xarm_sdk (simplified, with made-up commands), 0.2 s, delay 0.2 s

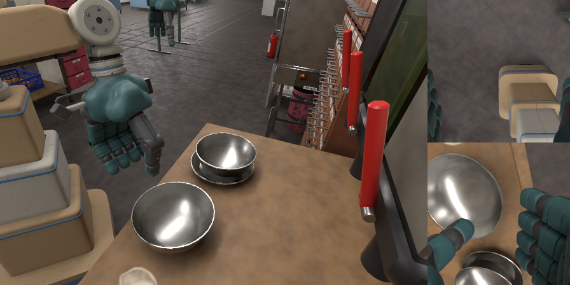R 376 -520 153, 12 -22 -97, -44 86 -25, 55, tips 0 -45 181, 43 35 184, 14 35 184, -14 35 184, -43 35 184. L 653 241 225, 0 0 -100, 0 -100 0, 156, tips 0 97 180, 43 -93 183, 14 -93 183, -14 -93 183, -43 -93 183. Camera 331 -955 497, 37 73 -57, 91 -42 6
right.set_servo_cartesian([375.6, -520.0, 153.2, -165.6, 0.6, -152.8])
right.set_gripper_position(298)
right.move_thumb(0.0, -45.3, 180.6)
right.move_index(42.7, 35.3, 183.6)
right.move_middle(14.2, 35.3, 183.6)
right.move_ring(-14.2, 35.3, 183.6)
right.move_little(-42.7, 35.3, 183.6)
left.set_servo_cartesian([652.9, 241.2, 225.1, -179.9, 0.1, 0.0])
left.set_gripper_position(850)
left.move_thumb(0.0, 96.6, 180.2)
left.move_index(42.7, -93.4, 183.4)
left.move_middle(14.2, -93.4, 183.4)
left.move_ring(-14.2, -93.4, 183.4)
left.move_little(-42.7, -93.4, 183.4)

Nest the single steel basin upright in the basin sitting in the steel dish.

right.set_servo_cartesian([374.0, -519.1, 155.4, -165.7, 0.6, -152.9])
right.set_gripper_position(225)
right.move_thumb(0.0, -37.5, 180.7)
right.move_index(42.7, 31.2, 183.6)
right.move_middle(14.2, 31.2, 183.6)
right.move_ring(-14.2, 31.2, 183.6)
right.move_little(-42.7, 31.2, 183.6)
left.set_servo_cartesian([652.8, 241.2, 225.1, -179.9, 0.1, 0.0])
